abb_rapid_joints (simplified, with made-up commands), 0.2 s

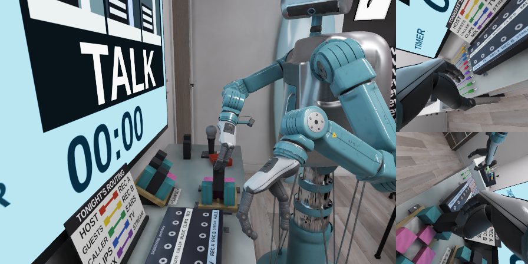R joints 70 -8 -89 85 47 -54 -3, 375 220 158, 32 3 -95, -7 100 1, 30, tips 15 23 124, 20 68 125, 4 68 125. L joints -20 23 45 135 19 -87 -2, 266 541 165, -14 32 -94, -92 -40 0, 58, tips 15 -10 124, 21 -83 125, 4 -84 125. Torso joints 336. Base. Camera 344 987 482, 13 -95 -27, -99 -13 -1
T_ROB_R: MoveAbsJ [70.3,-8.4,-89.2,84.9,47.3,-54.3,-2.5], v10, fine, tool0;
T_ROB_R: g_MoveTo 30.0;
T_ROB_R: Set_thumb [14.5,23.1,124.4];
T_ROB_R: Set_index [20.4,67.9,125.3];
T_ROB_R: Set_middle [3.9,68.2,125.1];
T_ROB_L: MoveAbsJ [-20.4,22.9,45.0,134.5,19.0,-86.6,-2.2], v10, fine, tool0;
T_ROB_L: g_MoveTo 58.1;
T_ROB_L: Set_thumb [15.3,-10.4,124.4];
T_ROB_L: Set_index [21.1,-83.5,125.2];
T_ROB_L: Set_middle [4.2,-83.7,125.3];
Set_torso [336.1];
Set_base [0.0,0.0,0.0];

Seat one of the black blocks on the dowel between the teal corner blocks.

T_ROB_R: MoveAbsJ [70.0,-8.6,-90.2,82.6,49.1,-52.2,-3.8], v60, fine, tool0;
T_ROB_R: g_MoveTo 15.3;
T_ROB_R: Set_thumb [17.1,53.1,114.4];
T_ROB_R: Set_index [19.9,46.6,118.2];
T_ROB_R: Set_middle [4.5,57.5,121.2];
T_ROB_L: Set_thumb [15.4,-10.3,124.4];
T_ROB_L: Set_index [21.1,-83.9,125.6];
